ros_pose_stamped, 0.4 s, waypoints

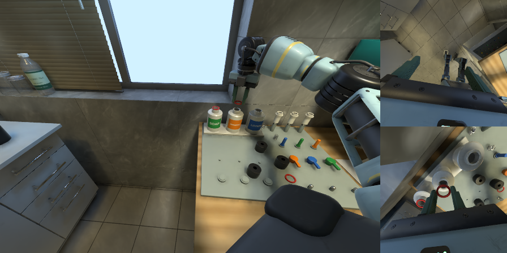R 559 -537 189, -1 1 -100, -93 -38 1, 33. L 363 236 350, 0 0 -100, 0 -100 0, 110. Base. Head -33 36. Camera 210 -47 455, 68 -44 -59, -54 -84 0
right_pose: {position: {x: 0.5591, y: -0.5371, z: 0.1890}, orientation: {x: -0.830, y: 0.558, z: 0.006, w: 0.001}}
right_gripper: {position: 0.0333}
left_pose: {position: {x: 0.3627, y: 0.2358, z: 0.3504}, orientation: {x: 1.000, y: 0.001, z: 0.000, w: 0.000}}
left_gripper: {position: 0.1100}
base: {forward: 0.0000, left: 0.0000, turn_left: 0.000}
head: {pan: -0.574, tilt: 0.637}

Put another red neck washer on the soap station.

right_pose: {position: {x: 0.5606, y: -0.5388, z: 0.1891}, orientation: {x: -0.830, y: 0.558, z: 0.001, w: 0.001}}
right_gripper: {position: 0.0295}
left_pose: {position: {x: 0.3624, y: 0.2358, z: 0.3505}, orientation: {x: 1.000, y: 0.001, z: 0.000, w: 0.000}}
base: {forward: -0.0003, left: -0.0001, turn_left: 0.000}
